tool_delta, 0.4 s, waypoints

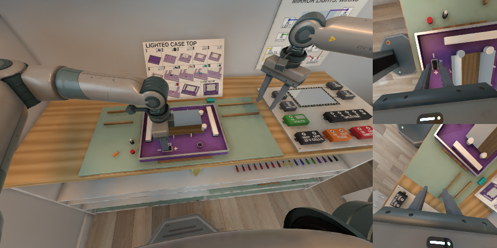R 319 404 442, 0 100 0, -59 0 81, 50. L -87 515 317, 0 100 0, -12 0 99, 27. Base. Camera 576, 0 77 63, 100 0 0

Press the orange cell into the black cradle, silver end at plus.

R500500500 L588501478509512459500 B500500500
